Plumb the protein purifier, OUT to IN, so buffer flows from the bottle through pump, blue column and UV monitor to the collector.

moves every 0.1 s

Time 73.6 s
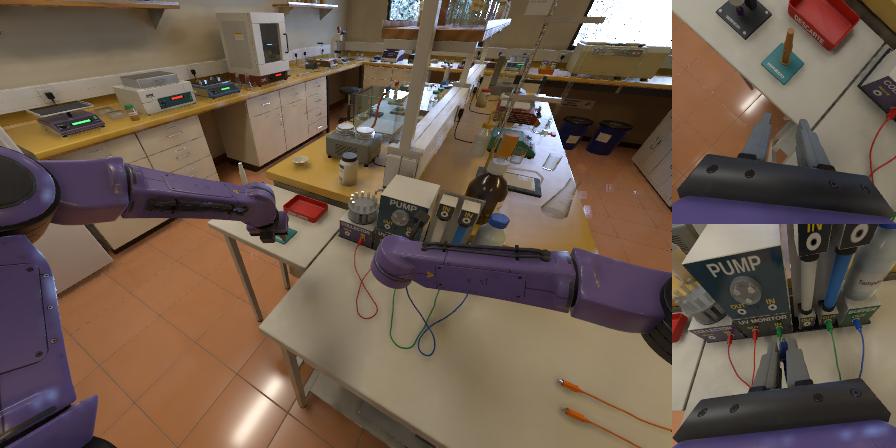C541 R545622360538559572589499454013e591564277 L456630380498588548600500505036e414539295

R507519546
R514514535505501498500
R514510524
R510505514
hold
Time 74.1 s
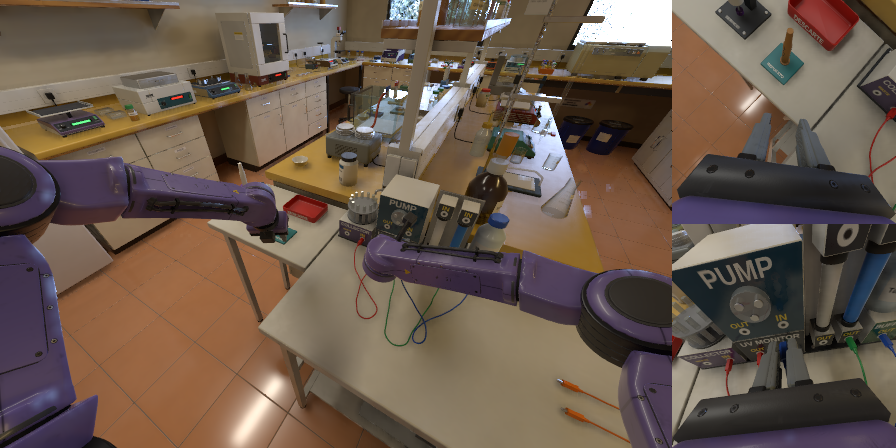C541 R547628374543550576587500451013e583571282 L455630380498588548600500505036e413539295

hold
R502500500
R502500500500501500500
hold
hold
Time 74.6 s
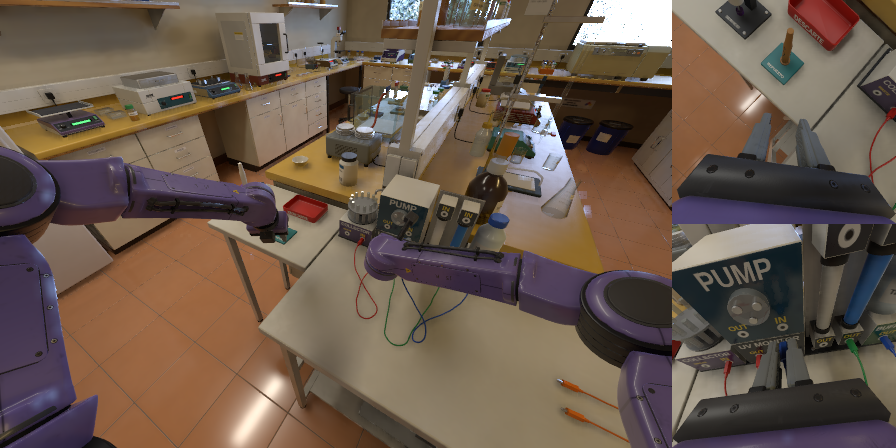C541 R548628375543550575587500450013e584571282 L455630380498588548600500505036e413539295

hold
R503500505500499500500
R506500510500498500500
R508500512
R507501511
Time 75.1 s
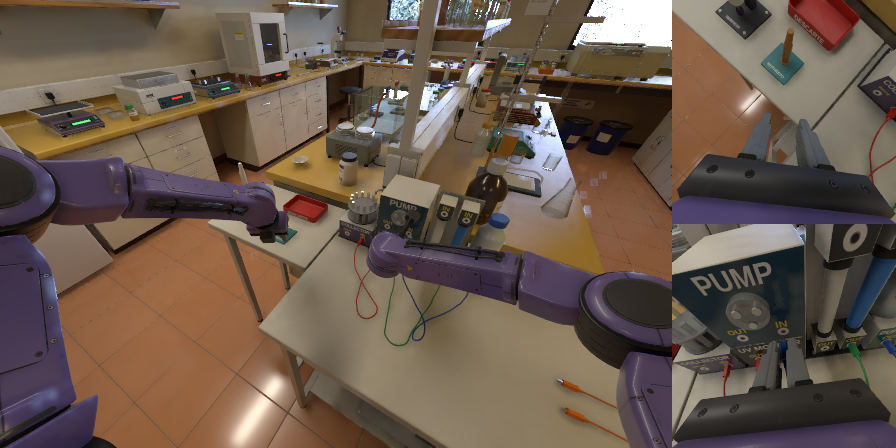C541 R549628378542550576587500451013e584572282 L455630380498588548600500505036e413539295

R506500508
R505500507
R505499507
R505500508
R505500509
